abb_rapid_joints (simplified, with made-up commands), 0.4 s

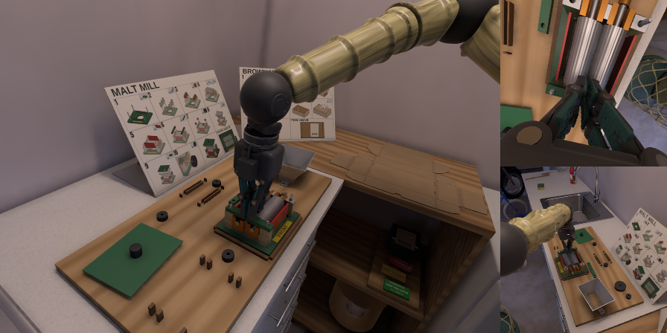R joints 125 32 54 107 -65 -69 -27, 709 -89 1012, 0 0 -100, -100 4 0, 5. Torso joints 611. Base. Camera 519 312 1363, 40 -77 -50, -86 -50 9
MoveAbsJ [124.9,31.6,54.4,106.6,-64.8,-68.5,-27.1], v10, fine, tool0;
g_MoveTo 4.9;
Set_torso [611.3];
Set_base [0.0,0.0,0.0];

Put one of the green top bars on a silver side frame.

MoveAbsJ [124.3,31.7,55.1,106.4,-65.2,-69.4,-26.8], v10, fine, tool0;
g_MoveTo 15.0;
Set_base [0.1,0.0,0.0];
